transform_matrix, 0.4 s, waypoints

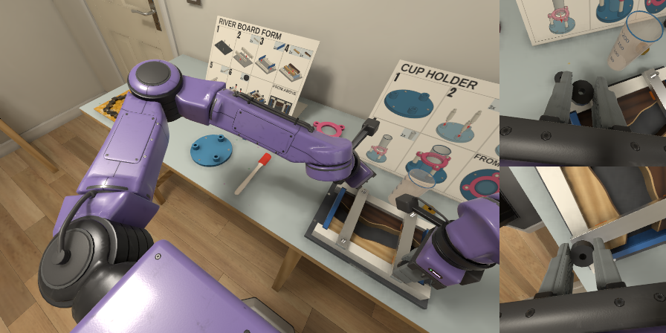R 378 -158 87, 0 1 -100, 97 -25 0, 28. L 542 -6 120, 68 -36 -64, -47 -88 -1, 28. Base. Head 34 52. Camera 113 42 547, 51 35 -78, 56 -83 0
right matrix: 0.246 0.969 0.000 0.378 0.969 -0.246 0.005 -0.158 0.005 -0.001 -1.000 0.087; gripper: 0.028
left matrix: 0.564 -0.475 0.676 0.542 -0.312 -0.880 -0.358 -0.006 0.765 -0.009 -0.644 0.120; gripper: 0.028
base: 0.000 0.000 0.000
head: 0.600 0.900

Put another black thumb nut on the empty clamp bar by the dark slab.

right matrix: 0.245 0.969 0.000 0.378 0.969 -0.245 0.006 -0.158 0.006 -0.001 -1.000 0.087; gripper: 0.018
left matrix: 0.554 -0.495 0.669 0.540 -0.321 -0.869 -0.377 -0.040 0.768 -0.006 -0.641 0.095; gripper: 0.000
